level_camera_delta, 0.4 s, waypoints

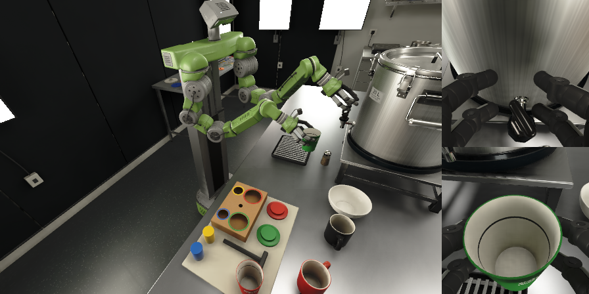R 386 575 792, 80 50 -34, -38 -1 -92, 69, tips 18 -45 147, 18 40 147, -18 38 146, -18 -41 147. L 557 434 832, 71 57 -41, -50 0 -86, 33, tips 18 25 146, 18 -25 147, -18 -25 147, -18 25 147. Base. Camera 751, -5 60 79, 100 8 0

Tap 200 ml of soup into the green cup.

R581523583500484499485t500506500i500485498m500487498r500516498 L500500500500500500501t500500500i500500499m500500499r500500499 B500500500
